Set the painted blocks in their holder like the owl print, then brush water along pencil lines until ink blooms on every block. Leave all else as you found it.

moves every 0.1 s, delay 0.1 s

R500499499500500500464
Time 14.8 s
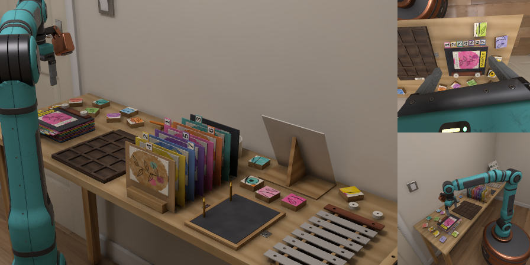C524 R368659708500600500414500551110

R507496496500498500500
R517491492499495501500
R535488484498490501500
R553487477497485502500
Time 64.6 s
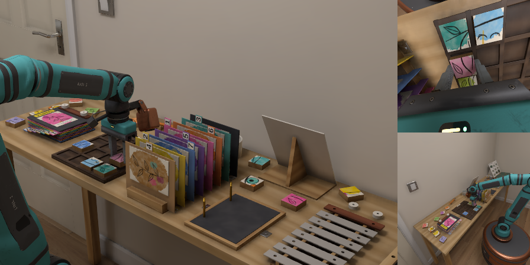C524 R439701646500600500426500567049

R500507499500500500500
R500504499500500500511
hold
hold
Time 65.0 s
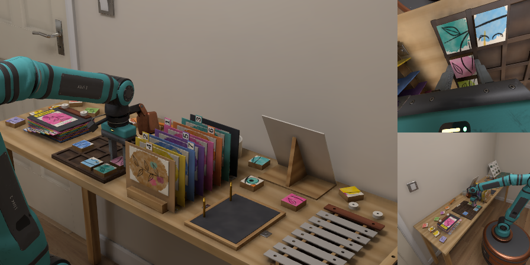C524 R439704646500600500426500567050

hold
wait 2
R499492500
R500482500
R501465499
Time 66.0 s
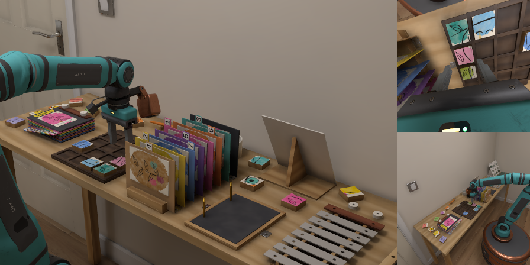C524 R441686646502600501426501567060

R535421491504500493500
R545427486505501493500
R554436480506501493500
R563449472507501493500
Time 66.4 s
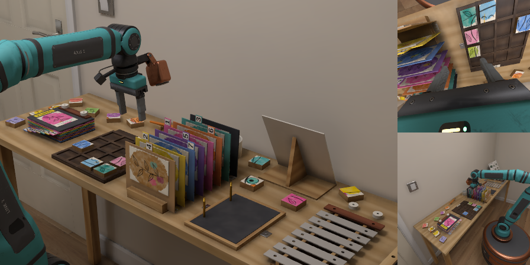C524 R453662643508599506427502568074

R570462466507500494500
R573475462507500494500
R575486459507500495500
R576495457507501495500
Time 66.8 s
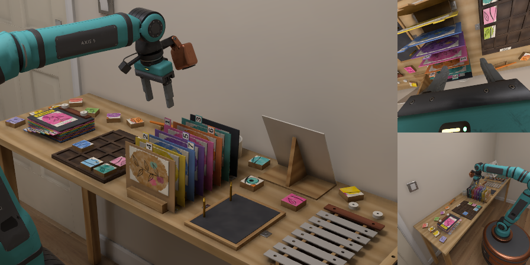C524 R474650633514598514427501568074

R577501456507501496500
R577506455507501495500
R577510455507500495500
R577515456507500495500
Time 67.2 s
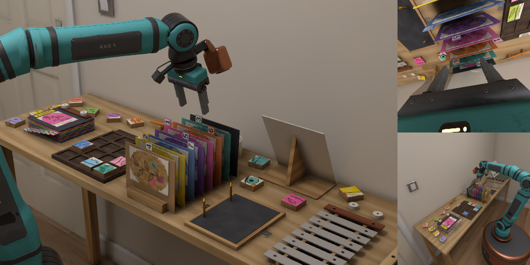C524 R499650620518596522427498569074

R577520457506500495500
R576527459506501494500
R574533460505501494500
R571540463505501493500
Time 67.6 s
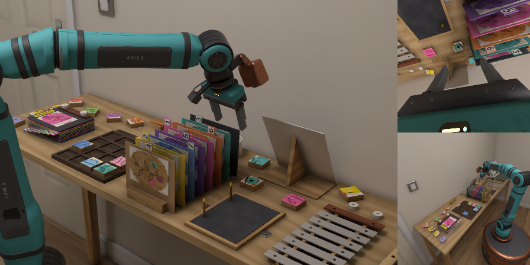C524 R523656607523593529427496568074

R568546465504501493500
R564553468504501493500
R561559471503501494500
R555565475503501494500
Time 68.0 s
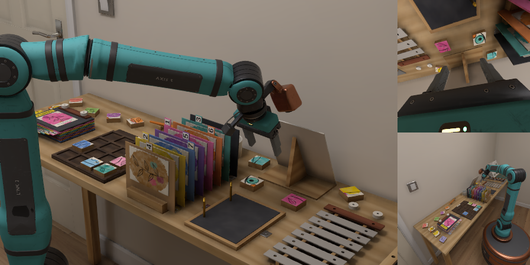C524 R545671596529590534427498568074

R548569479502501495500
R534565484502501496500
R521556490
R510537494
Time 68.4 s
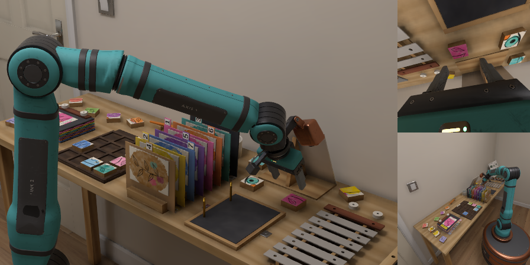C524 R560692590533587536428499569074

hold
hold
hold
R499500500
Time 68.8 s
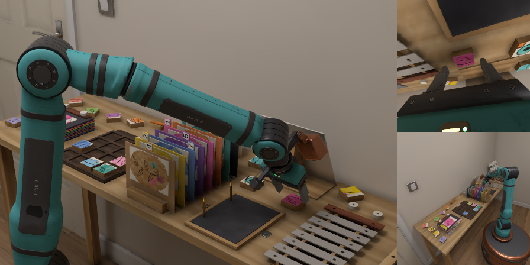C524 R562699589534587536428499569074

hold
R499503500500500499500
R497509500
R497514501
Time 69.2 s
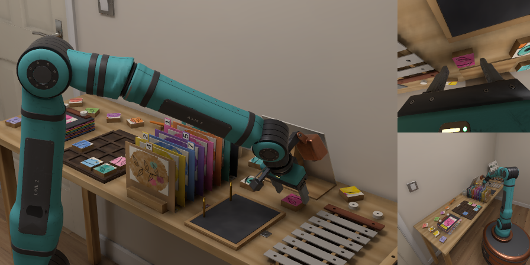C524 R562700589534587536428500569074

R497515501
R498511500
hold
R498502499500500500460
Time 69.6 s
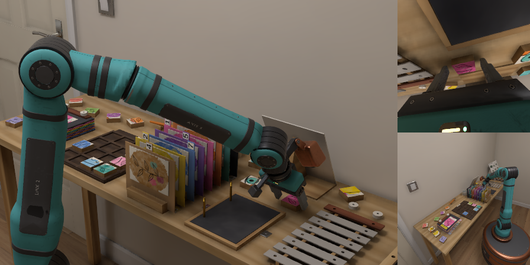C524 R562705589535587536428500569074

R499500500500500500460
R499499500500500500460
R499499500500500500460
R499499500500500500490
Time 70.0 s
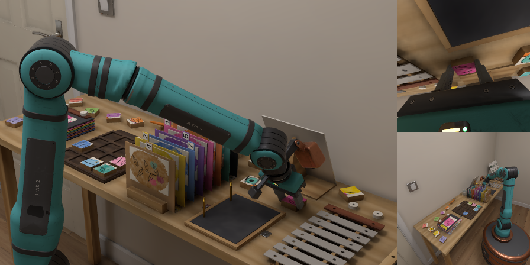C524 R562705589535587536428500569049

R499499500500500500490
R499499500500500500490
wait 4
R497484502
R493468505500502499500
R486448513501506499500
R478436522501510498500
R470434531501513498500
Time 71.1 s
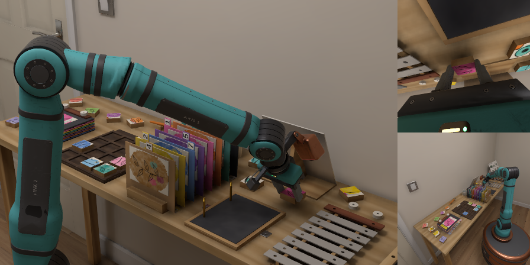C524 R560698591536586536429500571049

R464436538502515498500
R460441543502517498500
R458446547502518497500
R457451551502518497500
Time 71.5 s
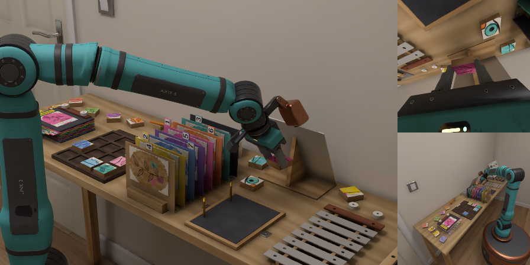C524 R550677602543585530442500581049

R455456555502517497500
R454462557502517498500
R453467559502517498500
R451473560502517498500
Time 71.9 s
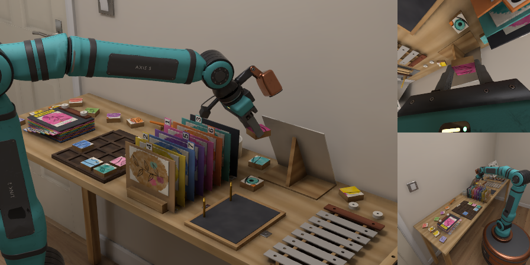C524 R536663619551583522459501591049

R449478561502517498500
R447484561502517499500
R445490560501517500500
R442496558501517500500
